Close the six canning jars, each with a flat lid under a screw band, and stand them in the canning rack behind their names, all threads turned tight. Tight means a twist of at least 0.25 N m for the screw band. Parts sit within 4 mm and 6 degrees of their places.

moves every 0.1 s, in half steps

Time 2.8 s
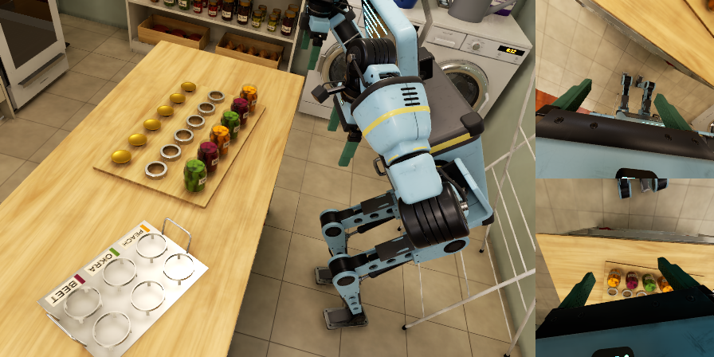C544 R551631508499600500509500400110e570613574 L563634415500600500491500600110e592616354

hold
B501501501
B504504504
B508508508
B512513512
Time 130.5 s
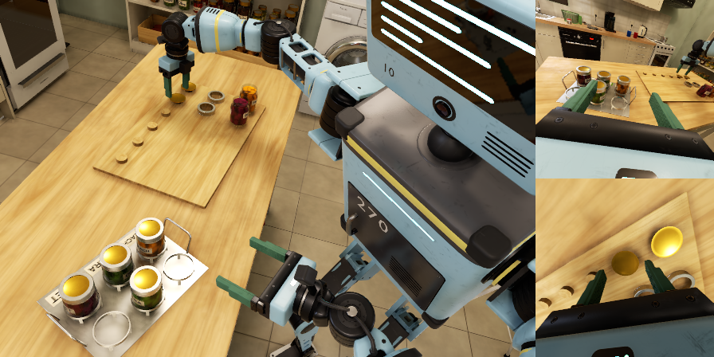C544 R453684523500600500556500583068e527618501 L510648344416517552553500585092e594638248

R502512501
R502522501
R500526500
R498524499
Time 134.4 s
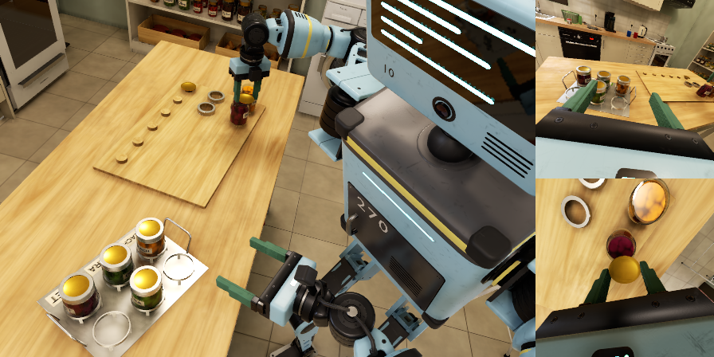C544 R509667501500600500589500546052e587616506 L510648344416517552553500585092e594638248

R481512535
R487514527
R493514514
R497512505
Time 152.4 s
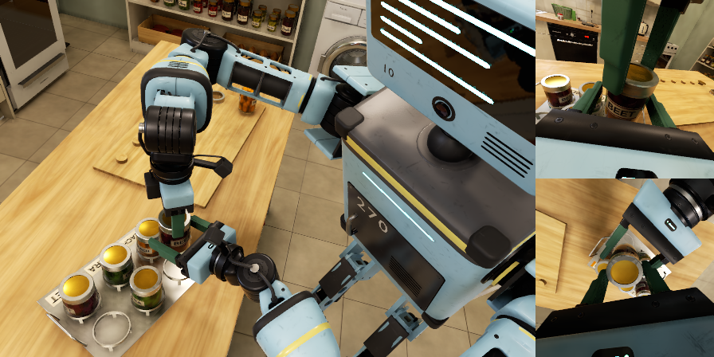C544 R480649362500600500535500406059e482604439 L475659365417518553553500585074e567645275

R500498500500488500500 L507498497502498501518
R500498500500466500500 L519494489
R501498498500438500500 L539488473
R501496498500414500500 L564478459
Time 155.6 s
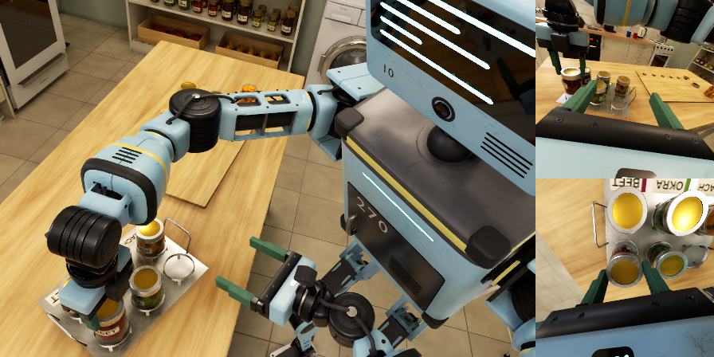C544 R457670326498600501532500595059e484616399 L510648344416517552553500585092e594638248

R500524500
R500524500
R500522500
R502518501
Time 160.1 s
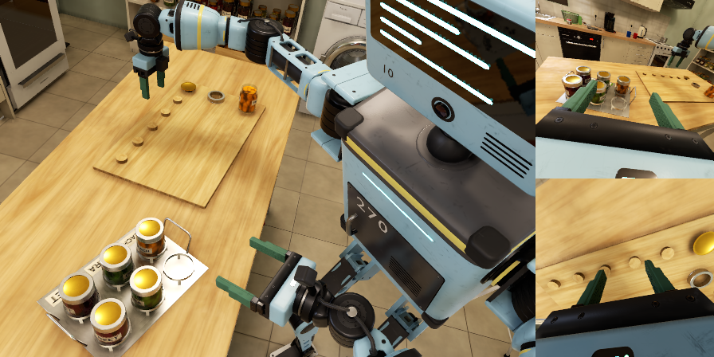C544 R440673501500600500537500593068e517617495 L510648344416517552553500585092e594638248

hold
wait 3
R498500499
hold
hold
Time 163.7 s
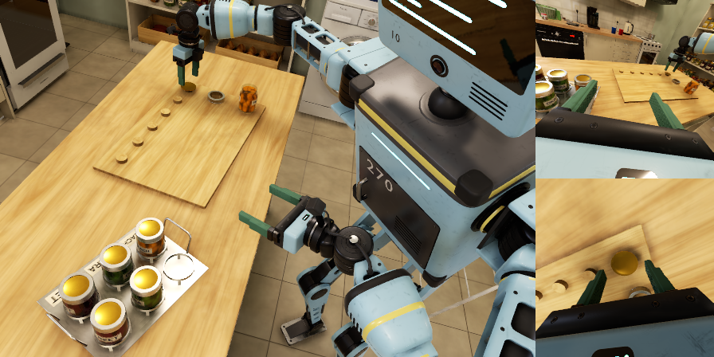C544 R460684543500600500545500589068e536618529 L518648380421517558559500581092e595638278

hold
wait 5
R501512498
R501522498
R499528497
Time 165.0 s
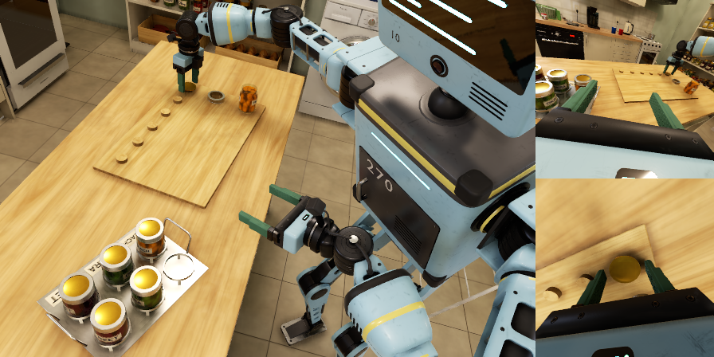C544 R460691542500600500545500589068e535618529 L518648380421517558559500581092e595638278

hold
hold
R500500500500500500482
hold
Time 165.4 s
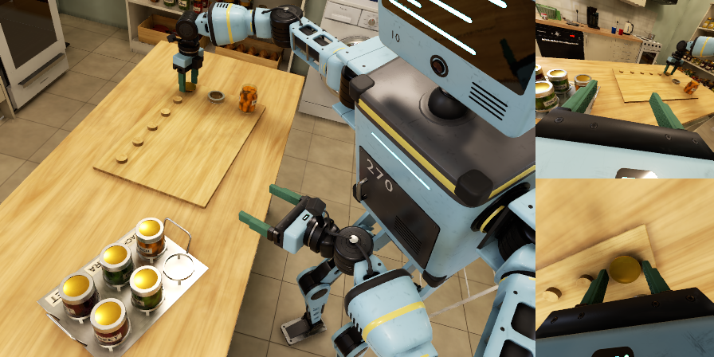C544 R460691542500600500545500589060e535618529 L518648380421517558559500581092e595638278

hold
hold
R500498500
R500484500500498500500
R507468497500494500500
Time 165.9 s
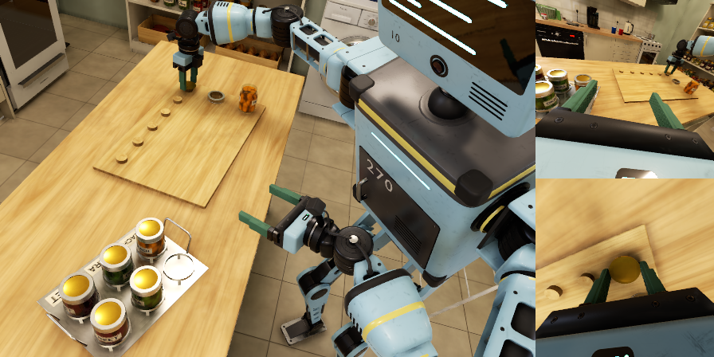C544 R460689542500600500544500590052e535618529 L518648380421517558559500581092e595638278

R530448491500490500500
R556436485500488500500
R581438477500486500500
R597450471498486499500e601486536
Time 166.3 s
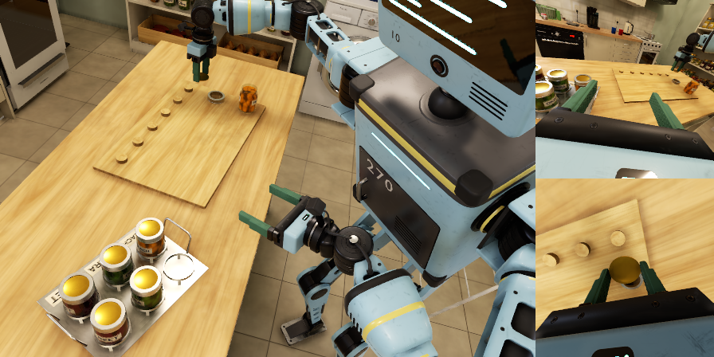C544 R473676539500600501535500594052e548614535 L518648380421517558559500581092e595638278

R605460469498486499500
R608470469498486499500
R610476468498486499500
R610480468498486499500
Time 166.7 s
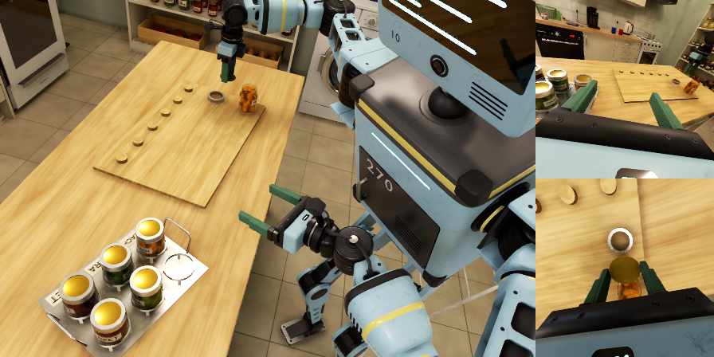C544 R496670532499600501526500597052e571611540 L518648380421517558559500581092e595638278

R608484469498486499500e599492499
R599488470497486498500e591496494
R583492474497488498500e576500491
R567496480499488497500
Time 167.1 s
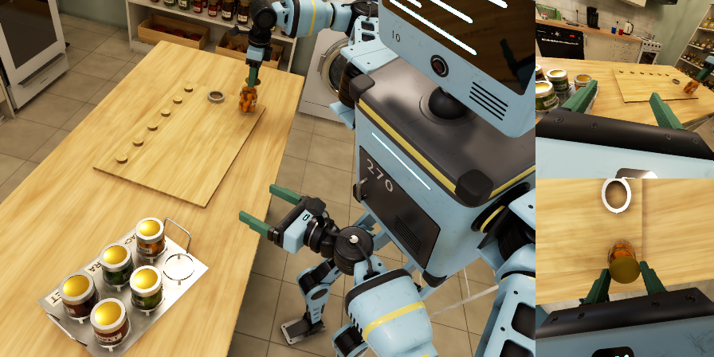C544 R514667527499600500517500599052e591609539 L518648380421517558559500581092e595638278

R545500487499488497500
R524500492498492499500
R511500495
hold
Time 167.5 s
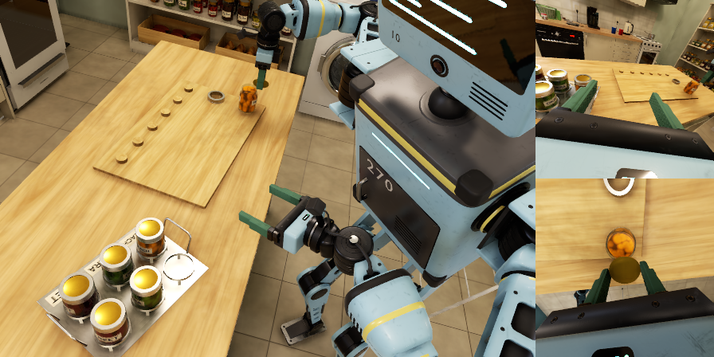C544 R521667525500600500511500599052e598609538 L518648380421517558559500581092e595638278

R502500501
hold
hold
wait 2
R490502501500498500500
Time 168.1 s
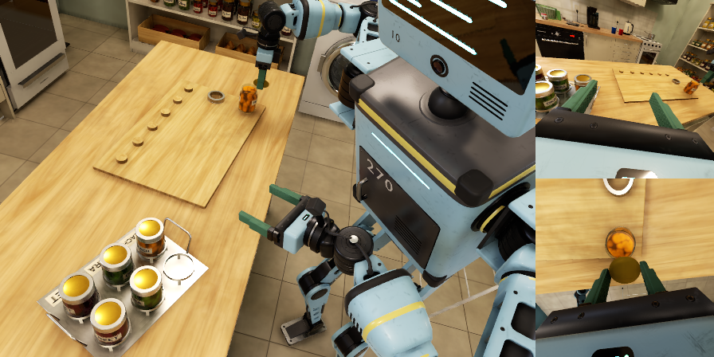C544 R521667526500600500512500599052e598609538 L518648380421517558559500581092e595638278

R477504502
R466508504
R463512504
R472514505
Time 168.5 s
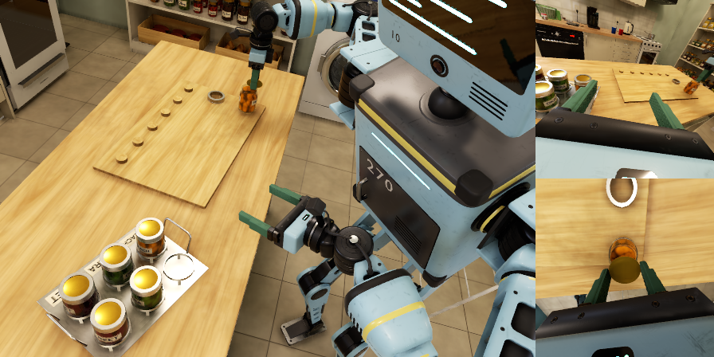C544 R515669526500600500511500599052e591609539 L518648380421517558559500581092e595638278

R486512503
R494512501
R497512501
R500508500
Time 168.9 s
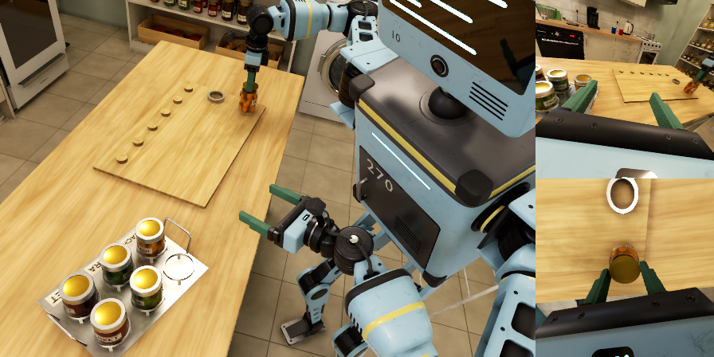C544 R513671527500600500511500599052e589610540 L518648380421517558559500581092e595638278

R500504500500500500505
R500502500
hold
hold
R500498500
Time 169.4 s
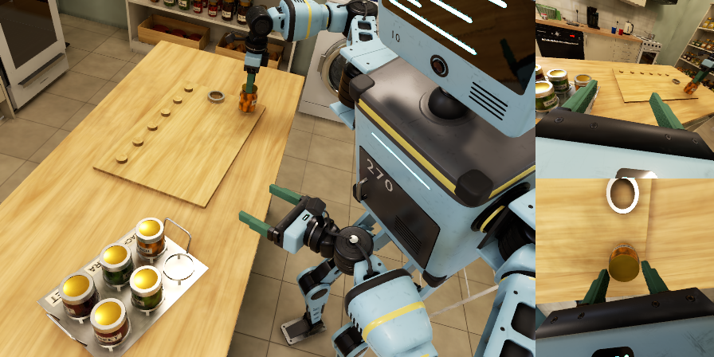C544 R513672527500600500511500599057e589610540 L518648380421517558559500581092e595638278

R497488501500502500500
R491478503500504500500e494502501
R464476510500504500500e466504504
R433482520500506500516e436504505
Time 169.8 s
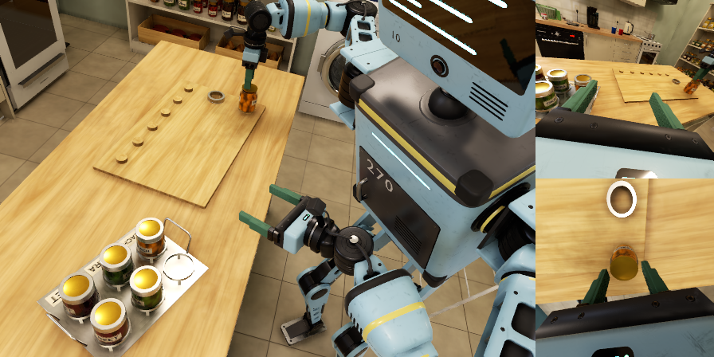C544 R509668527500600500513500599057e586610540 L519648380421517558559500581092e595638278

R410500526500506500500e416506504
R403520529502506501500e409510499
R416546525502506501500
R437564523502506501500
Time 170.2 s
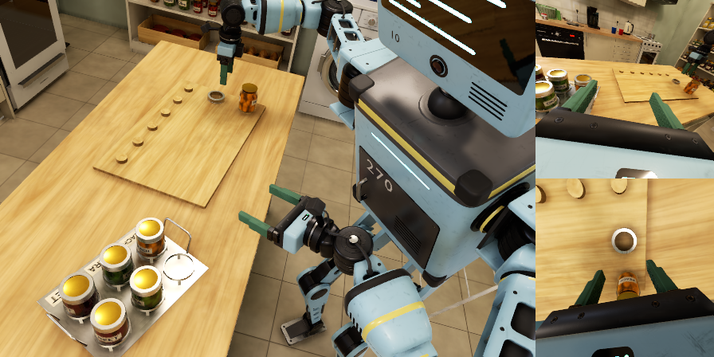C544 R490672533500600499518501598073e568612540 L518648380421517558559500581092e595638278

R462568513502506501500
R483560508502508501500
R495544504
R499528502500504500500
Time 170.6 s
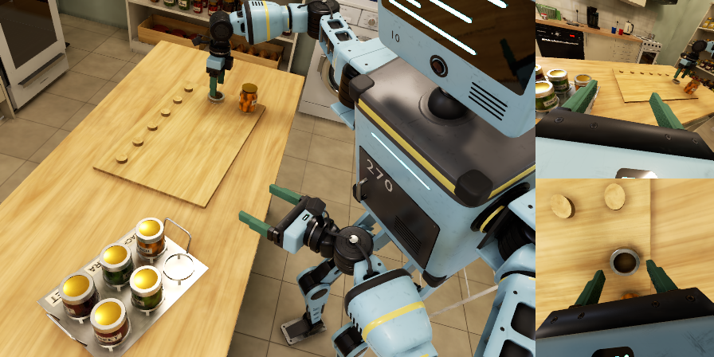C544 R485685535500600500522500598073e561613539 L518648380421517558559500581092e595638278

hold
R501504498
hold
hold
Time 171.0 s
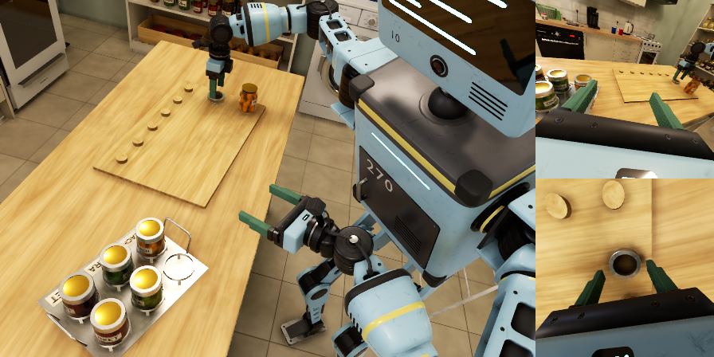C544 R485686534500600500523500597073e561613539 L518648380421517558559500581092e595638278

hold
R500512500
R500522500
R500528500
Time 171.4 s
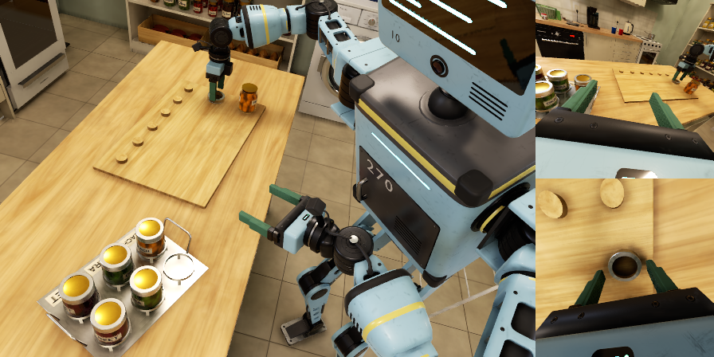C544 R485689535500600500523500597073e560613539 L518648380421517558559500581092e595638278

R500526500
R500520500
R500510500
R500504500
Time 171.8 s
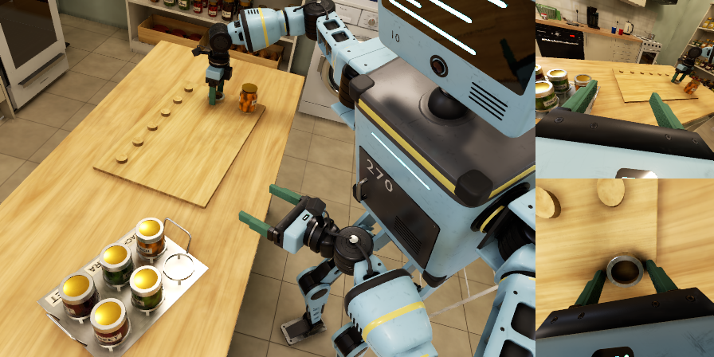C544 R485693534500600500523500597073e559614539 L518648380421517558559500581092e595638278

hold
R500500500502500501476
hold
R502500501500500500500
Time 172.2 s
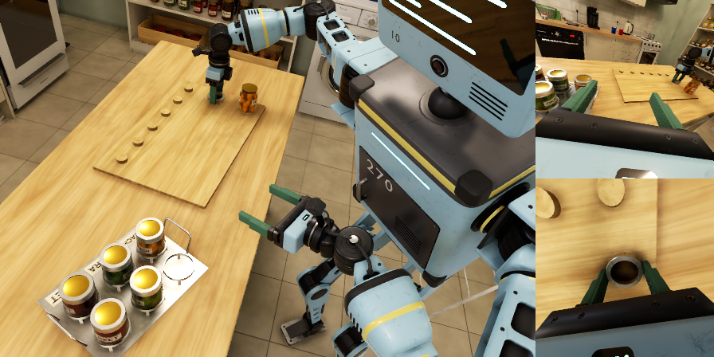C544 R485693534500600501523499597059e559613539 L518648380421517558559500581092e595638278

hold
R500498500
R500488500
R500474500500498500500e511504502
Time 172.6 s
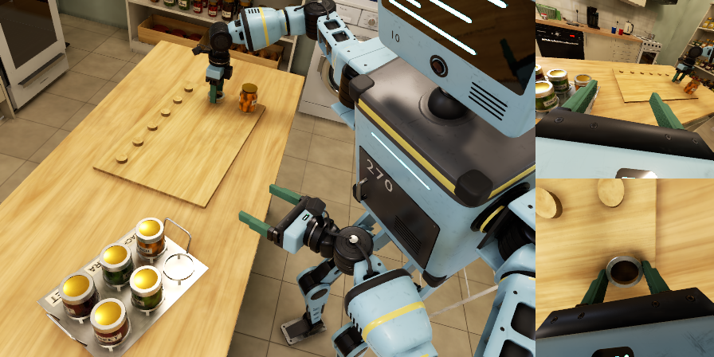C544 R485691535500600500523500597059e559613539 L518648380421517558559500581092e595638278

R504448498500496500500e517502504
R508426496500494500500e521496505
R523414494500494500500
R541416489498494499500
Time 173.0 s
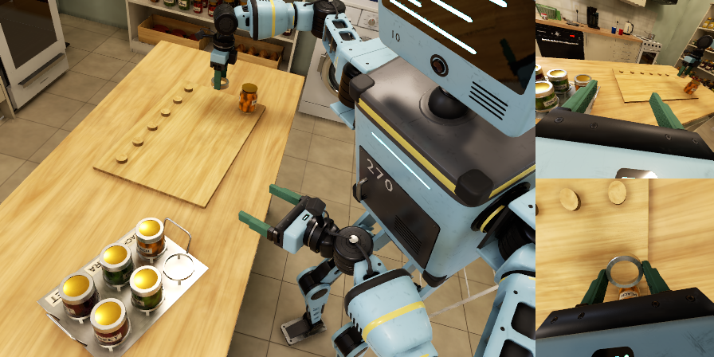C544 R489675534499600500519500598059e565612540 L518648380421517558559500581092e595638278

R563432482498496499500
R579452476498496499500
R584476475500494500500e579496500
R581494477500494500500e574500497
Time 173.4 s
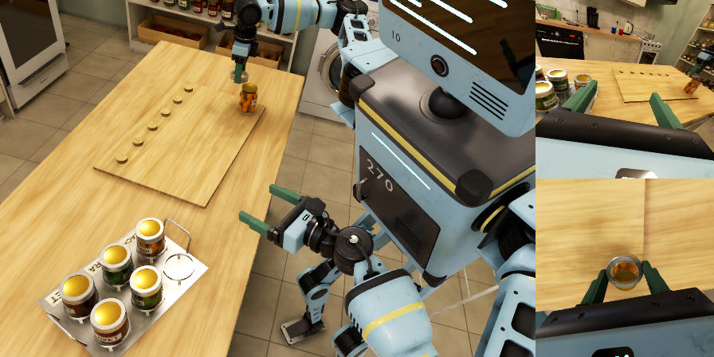C544 R505666529499600501515499599059e581610541 L518648380421517558559500581092e595638278

R566504481499494497500e561500495
R551504486
R534504489498496499500
R519502493
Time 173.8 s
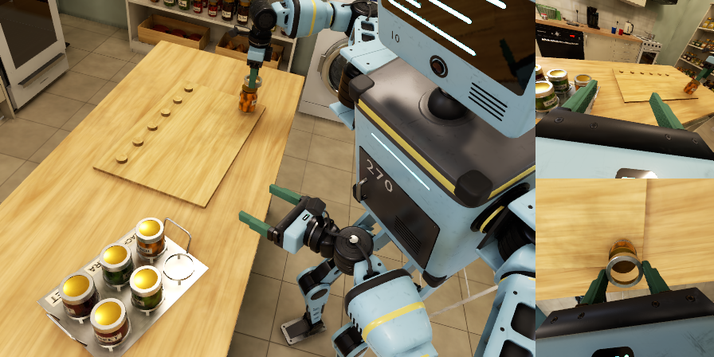C544 R515667526500600500512500599059e591609539 L518648380421517558559500581092e595638278

R509502497
hold
hold
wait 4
R493502500
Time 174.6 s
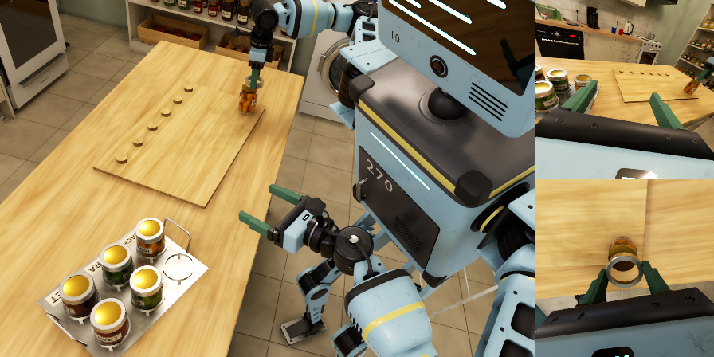C544 R515667526500600500512500599059e593609539 L518648380421517558559500581092e595638278

R484504502
R484508502
R490512501500498500500
R496514499
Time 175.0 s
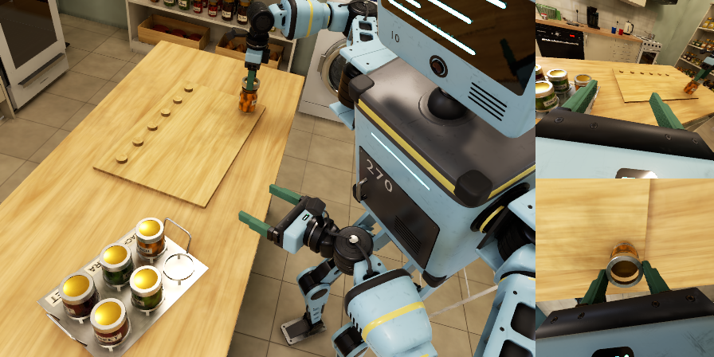C544 R513669526500600500511500599059e590610540 L518648380421517558559500581092e595638278

R499514502
R499514502
R500516500
hold
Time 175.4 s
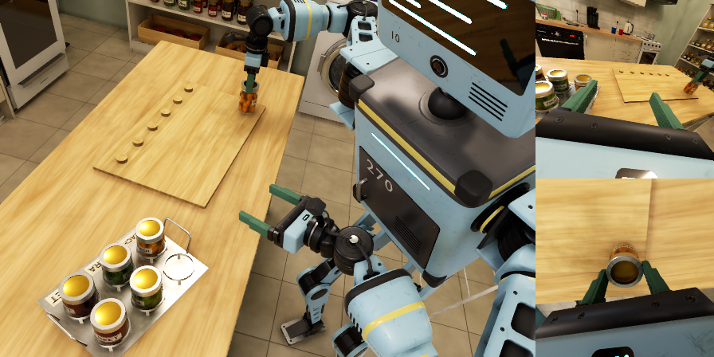C544 R513672526500600500511500599059e589610540 L518648380421517558559500581092e595638278

R500504500
hold
hold
R500504500
R500508500500506500500
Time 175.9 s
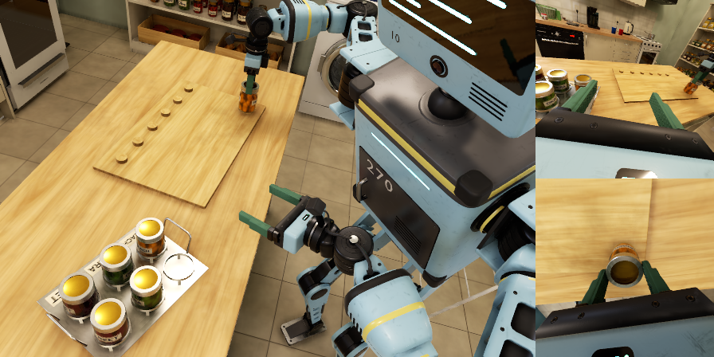C544 R513673526500600500511500599059e589610540 L518648380421517558559500581092e595638278

R500510500500532500500e502506501
R500506500500562500500e502506501
R501506498500586500500
R500506500500602500500e498498499
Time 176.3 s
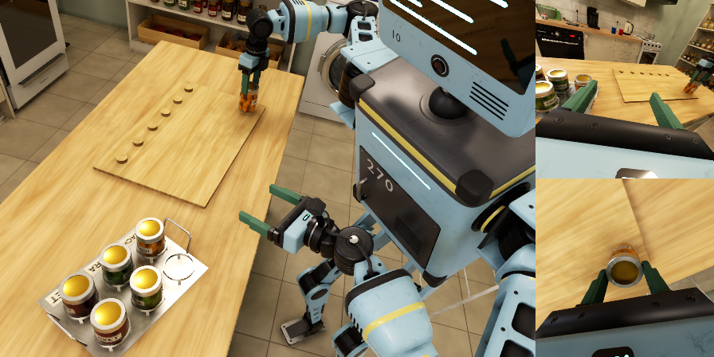C544 R513674526500600501557500582059e589610540 L518648380421517558559500581092e595638278

R500506500500608500500
R500506500500610500500e500500500
R500506500500610500500
R500506500500610500500e500500500
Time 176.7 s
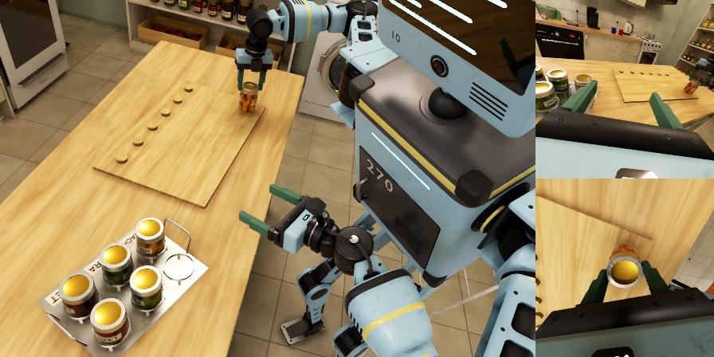C544 R512674526500600500599500516059e589609540 L518648380421517558559500581092e595638278

R500506500501610498500
R500506500501610498500e497500501
R500506500500610500500
R500506500500610500500e500500500
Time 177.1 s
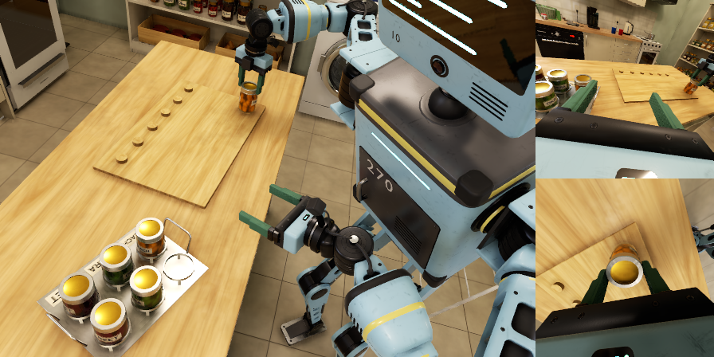C544 R512674526499600500580501440059e589609540 L519648380421517558559500581092e595638278

R500506500501610498500
R500506500501610498500e497500501
R500506500500610500500
R502506501500610500500e500500500
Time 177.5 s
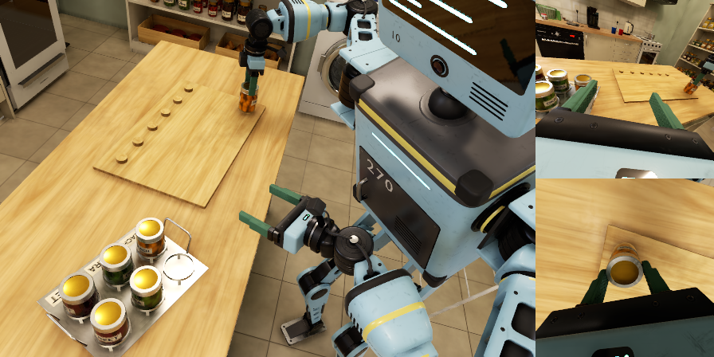C544 R512674526499600500511500401059e589608540 L518648380421517558559500581092e595638278

R502506501501610498500
R500506500501610498500e497498501
R502506501501610498500
R502506501501610498500e498498499
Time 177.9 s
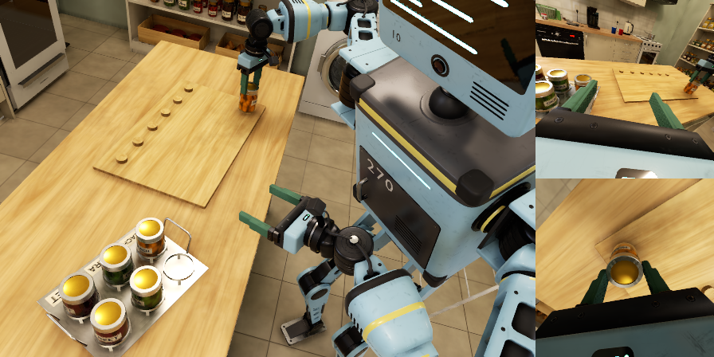C544 R512674526499600500436500423059e589608540 L519648380421517558559500581092e595638278

R502506501501610498500
R502506501501610498500e497498501
R502506501501608498500
R502506501499606497500e497498501
